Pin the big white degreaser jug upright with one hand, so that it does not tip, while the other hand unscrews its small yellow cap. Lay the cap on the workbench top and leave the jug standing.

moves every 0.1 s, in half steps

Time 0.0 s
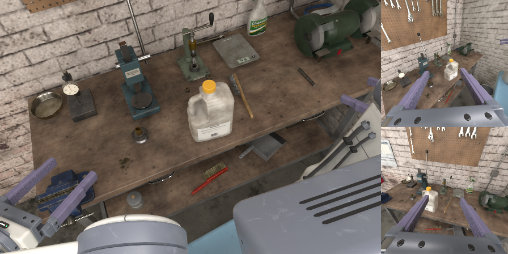C555 R587627357448529580584502554080e562563297 L440612306536530588593495464080e484564256

L500500500500500500465
R493504506497500497500 L504506507499502498500
R483510513496498493500 L509516520498508494500
R462520528490498486500 L520534544497516488500
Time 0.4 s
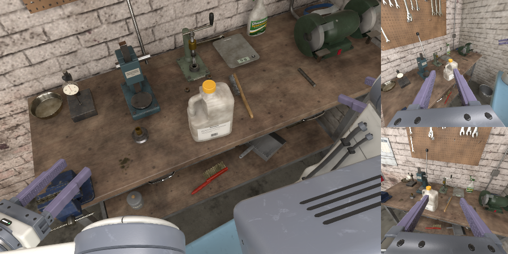C555 R585628358448532579584501555080e561563297 L441613308538530587592493462045e484564255

R441532544484496479500 L532554568494524483500
R424540557480494472500 L541570586491528482500
R415546563477494467500 L546580598488530485500
R412548566474492465500 L547586603485530489500
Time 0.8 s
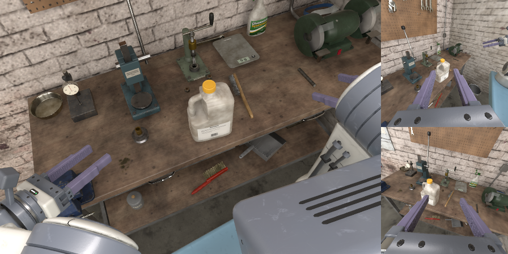C555 R573635367451548573581494558080e551563294 L447624322554529579584483449045e472563255

R410548567474492465500 L548590607482528494500
R410548567474490465500 L547590608481526499500
R410546567475490467500 L547592608483524505500
R410546569475490467500 L545592608484520508500
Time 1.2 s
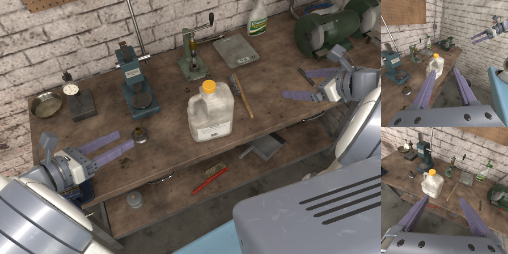C555 R559642378458567562576488564080e548564286 L454638339565536566575476439045e459565264

R410546569473488468500 L545592608485516512500
R408546569473488468500 L543592611488514516500
R408544569474486470500 L541592611488512518500
R409544571475486469500 L539592612490508519500
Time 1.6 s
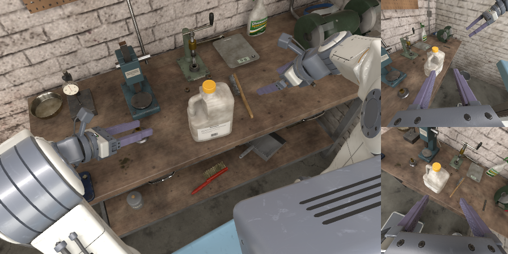C555 R544650388468582548569486571080e556563292 L461653356568546557572477434045e452570279

R408544569474486470500 L539592612493506520500
R408546569474486472500 L537590612493504522500
R410546567472486472500 L538590614496502524500
R412548566470484473500 L538590614496500524500
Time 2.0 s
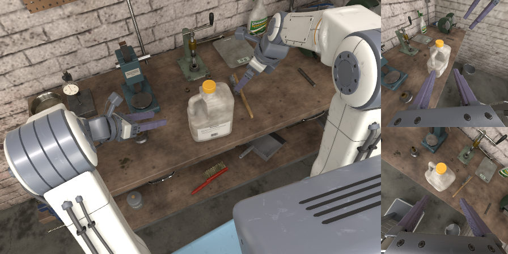C555 R531657398477591534562486578080e555565311 L466666372564555554572482433045e451577294

R414548566471484475500 L540592614498500525500
R414548566471484475500 L539592612500498525500
R413548564469484475500 L541594609500498525500
R417546561469484477500 L541590601502496524500
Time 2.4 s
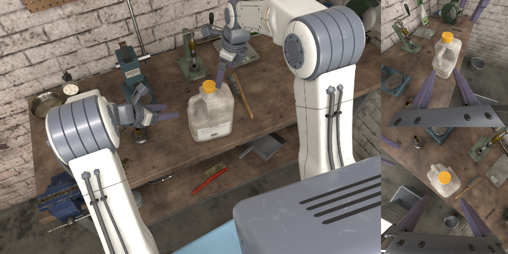C555 R516665410491599514551493586080e545573334 L474683392555564553574492433045e454587309

R424542557472486480500 L542584590502496522500
R439534545478488485500 L537568571503496518500
R457524532485490489500 L527550549501496512500
R473514517492494494500 L515530527
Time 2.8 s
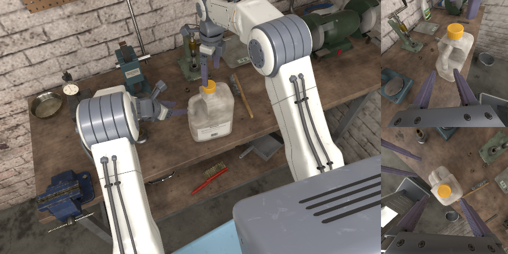C555 R506671416499600501545500589080e534587350 L479694403548569554575499434045e459596319

L507514513
L503504505501500502500
R499500502500500500500
hold
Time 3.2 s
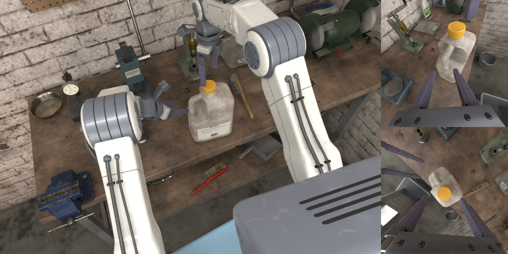C555 R505671417500600500544500590080e533589352 L480695404547569554576500434045e460597320

hold
hold
R499510498 L508512508
R499524498 L517526518
R499544498 L534546535
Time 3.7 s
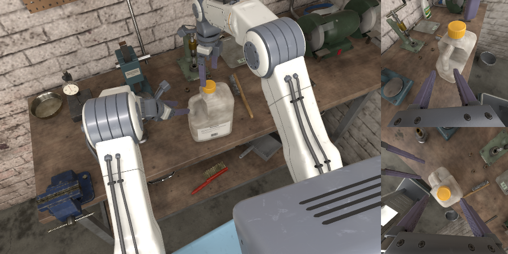C555 R505672417500600500545500590080e533589352 L481696405547570554576500434045e461599321

R499556498 L543558547
R499562498 L548564550
R500558500 L543560547
R500546500 L532548537
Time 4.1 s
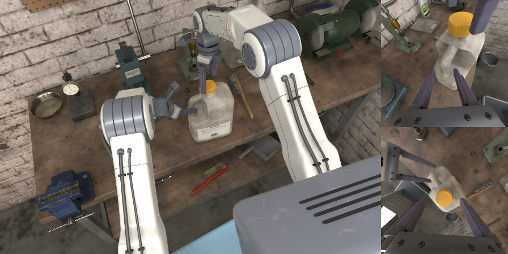C555 R505682417500600500545500590080e532592354 L488706412547570554575500434045e464608328

R500530500 L523532525
hold
L505506505
hold
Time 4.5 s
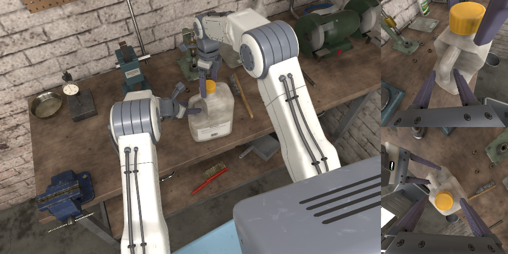C555 R505685417500600500545500590080e531593355 L490710415547570554575500434045e466613330

R500502500
hold
L500500500
R500500500500500500460 L500500500500500500460
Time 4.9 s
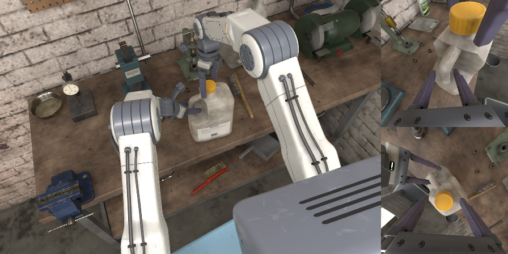C555 R505686417500600500545500590080e531593355 L491710416547569554576500434045e466613330

R499500498500500500460 L500500500500500500460
R499500498500500500460 L500500500500500500460
R502500501500500500460
R501500502500500500490
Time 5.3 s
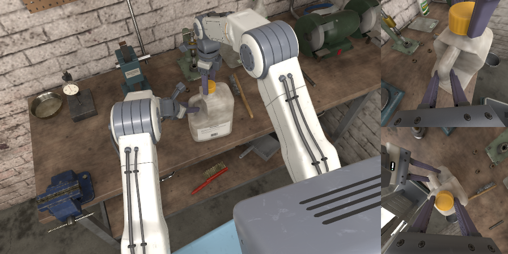C555 R505686417500600500545500589047e531593355 L491710415547569554575500434024e466613330

R501500502500500500490
R502500501500490500490
R502500501500474500500
R502498499500444500500
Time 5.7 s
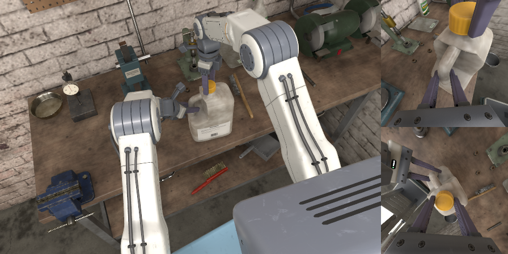C555 R505686417500600500539500592047e531593355 L491710415547569554575500434024e466613330

R502498499500408500500
R502498499500380500500
R502498499500362500500
R502498499500354500500
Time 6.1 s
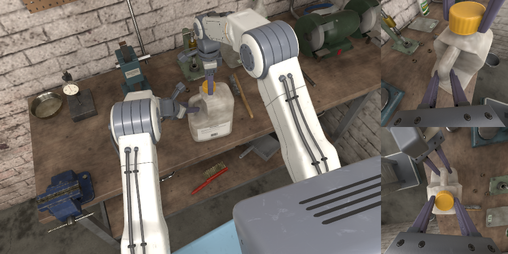C555 R505686417500600500477500597047e532593355 L491710415547569554575500434024e466613330

R502498499500350500500
R502498499500350500500
R502498499500350500500
R502498499500350500500
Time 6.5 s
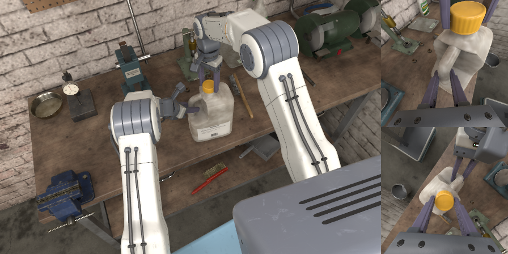C555 R505686417500600500413500550047e531593355 L491710415547569554575500434024e466613330

R502498499500348500500
R502498499500348500500
R502498499500348500500
R502498499500350500500
